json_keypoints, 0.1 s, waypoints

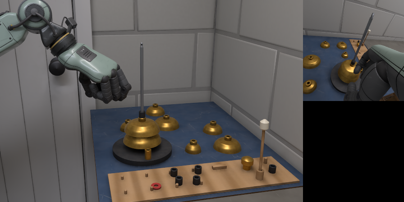R 515 36 138, 21 24 -95, 77 -64 1, 14, tips 23 33 129, 23 80 131, 8 52 89, -13 48 79. Base. Camera 410 -749 400, 26 91 -32, 96 -27 0
{"arm": {"points": [490.2, 7.2, 251.4, 502.2, 46.7, 137.4, 528.7, 24.7, 137.8], "thumb": [22.7, 32.5, 128.9], "index": [23.0, 79.7, 130.9], "middle": [8.1, 52.2, 89.1], "ring": [-13.3, 48.4, 79.3]}, "base": [0.0, 0.0, 0.000]}

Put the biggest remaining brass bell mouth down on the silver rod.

{"arm": {"points": [519.3, 46.1, 231.8, 530.1, 87.4, 118.3, 557.0, 65.3, 118.1], "thumb": [22.8, 31.7, 129.6], "index": [23.7, 79.9, 130.8], "middle": [8.1, 52.3, 89.3], "ring": [-13.3, 48.9, 79.3]}, "base": [0.0, 0.0, 0.001]}
